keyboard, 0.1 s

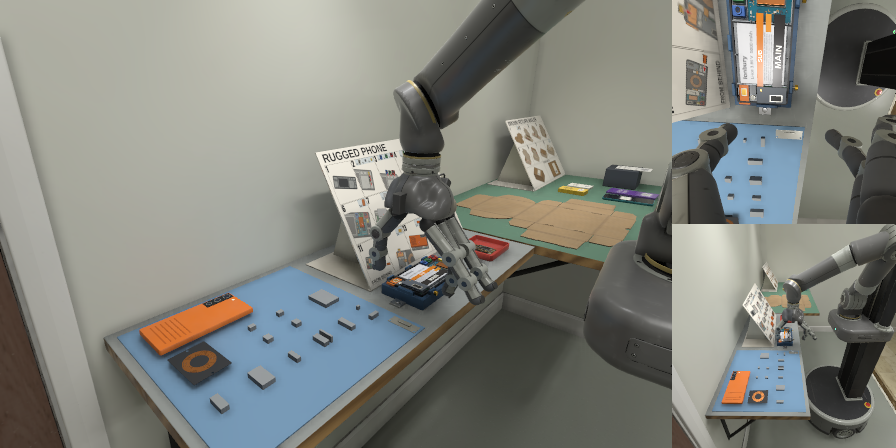R 133 298 603, 0 100 0, 73 0 -69, 118, tips 0 -75 176, 30 119 162, 0 66 178, -30 124 157. Base. Camera 1183, 0 33 94, 100 1 0

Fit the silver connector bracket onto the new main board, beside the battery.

> a1 f2 s5 x17 thumb 0 2 0 middle 0 -2 0
